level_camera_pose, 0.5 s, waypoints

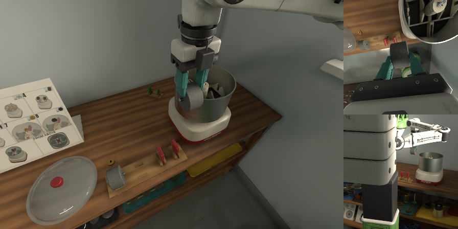R 51 245 309, 0 100 0, 89 0 45, 45. Base. Camera 1401, 0 75 66, 100 0 0
R513561327500600500589500545045 B500500500

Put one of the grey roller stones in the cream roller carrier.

R513561327500600499589500546035 B488441499
